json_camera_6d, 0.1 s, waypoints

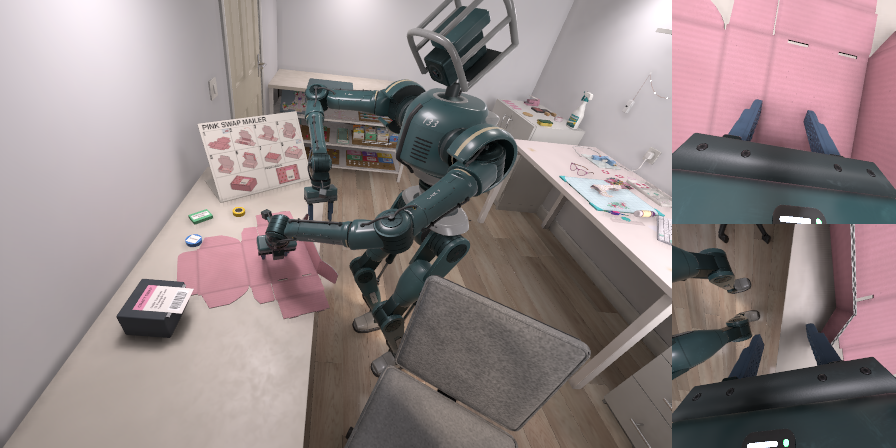R -57 -21 1160, -3 88 47, -94 14 -32, 60. L -199 97 1017, -24 41 88, 95 -12 31, 60. Base. Camera 1551, 10 -79 -61
{"right": {"position": [-0.057, -0.021, 1.160], "rotation": [0.346, 0.451, -0.823, -0.938, 0.138, -0.319], "gripper": 0.060}, "left": {"position": [-0.199, 0.097, 1.017], "rotation": [-0.226, -0.907, 0.356, 0.945, -0.115, 0.306], "gripper": 0.060}, "base": [0.000, 0.000, 0.000]}

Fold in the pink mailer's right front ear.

{"right": {"position": [-0.095, -0.031, 1.165], "rotation": [0.336, 0.451, -0.827, -0.941, 0.125, -0.315], "gripper": 0.060}, "left": {"position": [-0.198, 0.105, 1.025], "rotation": [-0.226, -0.901, 0.370, 0.946, -0.112, 0.305], "gripper": 0.060}, "base": [0.000, 0.000, 0.001]}
